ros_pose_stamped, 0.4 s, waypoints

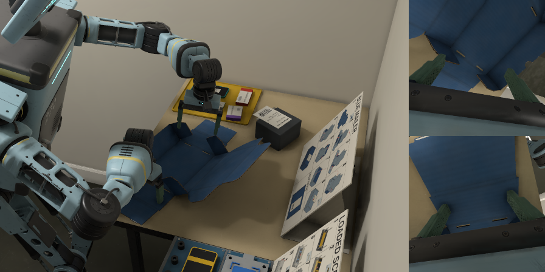R 356 -78 15, 0 0 -100, -86 51 0, 105. L 504 117 125, -14 -9 -99, -99 3 14, 110. Base. Camera 623 -1145 1131, -6 77 -64, 100 7 0
right_pose: {position: {x: 0.3562, y: -0.0776, z: 0.0146}, orientation: {x: -0.493, y: 0.870, z: 0.001, w: 0.003}}
right_gripper: {position: 0.1053}
left_pose: {position: {x: 0.5044, y: 0.1166, z: 0.1253}, orientation: {x: 0.697, y: -0.712, z: -0.018, w: 0.083}}
left_gripper: {position: 0.1097}
base: {forward: 0.0000, left: 0.0000, turn_left: 0.000}

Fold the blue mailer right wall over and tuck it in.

right_pose: {position: {x: 0.3562, y: -0.0783, z: 0.0008}, orientation: {x: -0.488, y: 0.873, z: 0.001, w: 0.001}}
right_gripper: {position: 0.1054}
left_pose: {position: {x: 0.5318, y: 0.1310, z: 0.1202}, orientation: {x: 0.518, y: -0.850, z: -0.077, w: 0.058}}
